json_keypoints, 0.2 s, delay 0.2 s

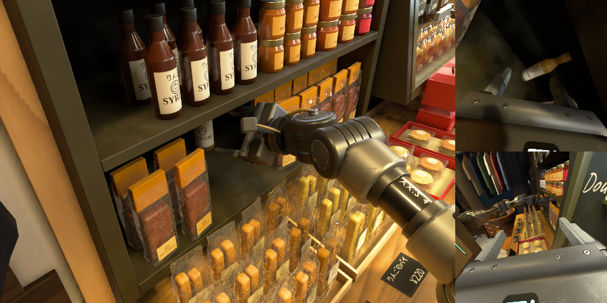R 480 -76 260, 6 100 -7, 100 -6 5, 110. L 709 518 119, 95 4 -30, 23 -73 64, 79. Camera 266 942 476, 61 -57 -55, -71 -71 -4
{"right": {"points": [472.1, -195.7, 268.2, 415.0, -72.2, 256.9, 544.6, -80.2, 262.8]}, "left": {"points": [594.8, 513.5, 155.3, 720.6, 481.8, 151.2, 697.8, 554.5, 87.7]}}

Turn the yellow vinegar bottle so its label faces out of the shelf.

{"right": {"points": [472.5, -195.5, 268.2, 415.4, -72.0, 256.9, 545.0, -80.0, 262.8]}, "left": {"points": [639.0, 515.3, 139.8, 759.8, 469.8, 126.1, 739.7, 543.6, 62.9]}}
